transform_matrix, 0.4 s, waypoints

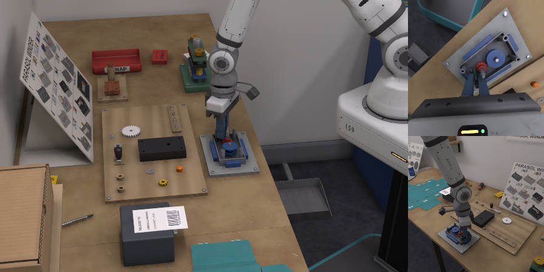R 358 -316 37, -1 0 -100, 88 48 0, 10. Base. Camera 1316 889 1020, -50 -67 -54, -80 60 0
matrix: -0.476 0.880 -0.005 0.358 0.880 0.476 0.002 -0.316 0.004 -0.004 -1.000 0.037; gripper: 0.010
base: 0.000 0.000 0.000

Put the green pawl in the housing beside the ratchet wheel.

matrix: -0.476 0.880 -0.005 0.358 0.880 0.476 0.002 -0.316 0.004 -0.004 -1.000 0.034; gripper: 0.008
